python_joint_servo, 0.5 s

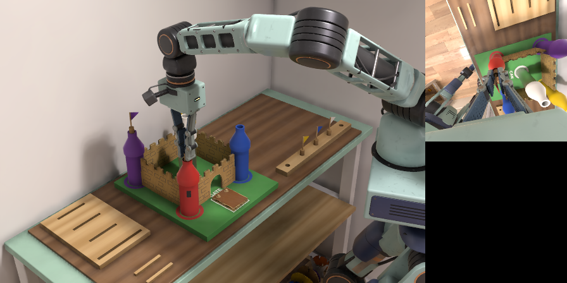R joints -57 53 -72 96 53 74 88, 526 102 213, -3 1 -100, 91 -42 -3, 12. Torso joints 360. Base. Camera 96 1203 986, 26 -80 -54, -95 -30 -2
arm.servo_j([-0.993, 0.934, -1.258, 1.672, 0.928, 1.287, 1.535])
arm.gripper.move(0.012)
torso.move(0.360)
base.move(0.000, 0.000, 0.000)

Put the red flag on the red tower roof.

arm.servo_j([-0.993, 0.938, -1.252, 1.681, 0.934, 1.275, 1.531])
arm.gripper.move(0.009)
